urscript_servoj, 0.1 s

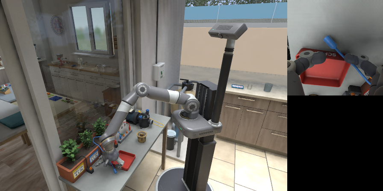R joints 13 66 31 80 -62 62 51, 668 46 51, -8 -12 -99, 85 -53 0, 37, tips 0 -31 157, 30 123 159, 0 29 160, -30 124 157. Torso joints 868. Base. Camera 695 963 1018, -25 -88 -41, -96 28 -1
servoj([0.2200, 1.1516, 0.5381, 1.3994, -1.0885, 1.0837, 0.8833])
rq_move(193)
set_thumb([0.000, -0.031, 0.157])
set_index([0.030, 0.123, 0.159])
set_middle([0.000, 0.029, 0.160])
set_ring([-0.030, 0.124, 0.157])
set_torso([0.868])
set_base([0.000, 0.000, 0.0000])

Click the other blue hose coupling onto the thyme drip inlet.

servoj([0.2018, 1.1567, 0.5257, 1.3899, -1.0987, 1.0936, 0.8826])
set_index([0.030, 0.125, 0.157])
set_ring([-0.030, 0.124, 0.158])
set_base([0.000, 0.000, 0.0001])
